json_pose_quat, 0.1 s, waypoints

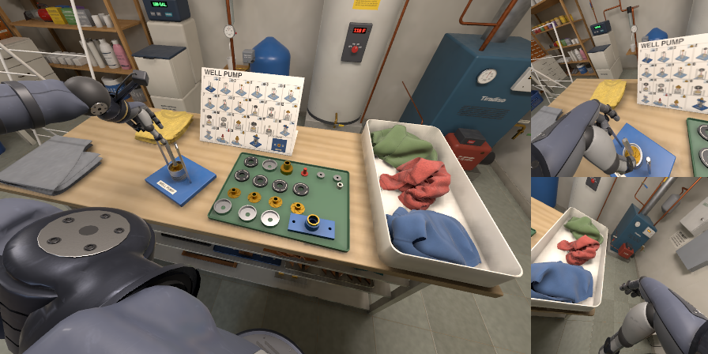R 516 -325 274, 0 0 -100, 100 0 0, 96, tips 15 -12 123, 21 106 124, 4 106 125, -13 107 122, -28 104 102. L 356 610 217, 32 -18 -93, -50 -87 0, 46, tips 15 -5 124, 15 -89 126, 6 -43 74, -10 -41 65, -21 -39 59. Base. Head 36 47. Camera 114 47 585, 55 40 -73, 59 -81 0
{"right": {"position": [0.516, -0.325, 0.274], "rotation": [0.001, -0.707, -0.707, 0.000], "gripper": 0.096, "thumb": [0.015, -0.012, 0.123], "index": [0.021, 0.106, 0.124], "middle": [0.004, 0.106, 0.125], "ring": [-0.013, 0.107, 0.122], "little": [-0.028, 0.104, 0.102]}, "left": {"position": [0.356, 0.610, 0.217], "rotation": [0.047, 0.949, -0.253, 0.182], "gripper": 0.046, "thumb": [0.015, -0.005, 0.124], "index": [0.015, -0.089, 0.126], "middle": [0.006, -0.043, 0.074], "ring": [-0.010, -0.041, 0.065], "little": [-0.021, -0.039, 0.059]}, "base": [0.000, 0.000, 0.000], "head": [0.627, 0.822]}

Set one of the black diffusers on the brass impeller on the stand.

{"right": {"position": [0.516, -0.326, 0.274]}, "left": {"position": [0.361, 0.604, 0.234], "rotation": [0.050, 0.949, -0.251, 0.186], "gripper": 0.045, "ring": [-0.010, -0.040, 0.066], "little": [-0.021, -0.040, 0.059]}, "base": [0.000, 0.000, -0.001], "head": [0.626, 0.822]}
